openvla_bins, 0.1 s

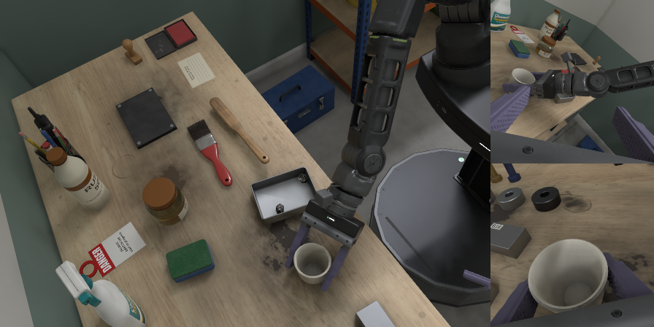R 130 224 892, -38 90 21, -80 -43 42, 75. L 369 116 665, -74 -25 62, 38 -92 9, 110. Camera 920, -15 -53 -83

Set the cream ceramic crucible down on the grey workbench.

128 128 128 128 128 128 209 128 128 128 128 128 128 255
